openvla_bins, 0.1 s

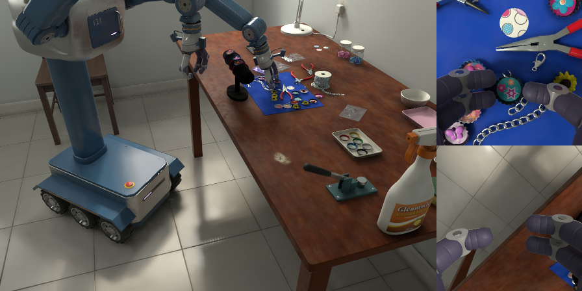R -78 -231 1208, 2 82 58, 49 -51 71, 30, tips 0 -24 130, 12 23 131, -12 23 131. L 223 -242 1451, 39 77 51, -21 61 -76, 24, tips 0 21 129, 12 -20 130, -12 -20 130. Camera 1411, -2 -81 -58

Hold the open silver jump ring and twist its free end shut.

128 128 128 128 128 128 61 128 128 128 128 128 128 128 128 128 129 129 129 128 128 128 50 128 128 128 128 128 128 128 128 128
